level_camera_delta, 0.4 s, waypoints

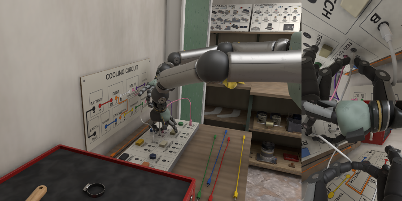R -8 360 1101, -35 59 -73, -22 -81 -54, 0, tips 0 -9 128, 23 77 145, 0 6 131, -23 77 145. L 47 478 1084, 3 88 48, -99 9 -11, 4, tips 0 13 144, 23 -78 145, 0 -9 146, -23 -81 144. Base. Camera 544, 0 29 96, 100 -1 0

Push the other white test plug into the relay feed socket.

R486524502515500497500t500506496i500501500m500489493r500500500 L500513498500500500496t500477487i500500500m500535476r500500500 B500500500
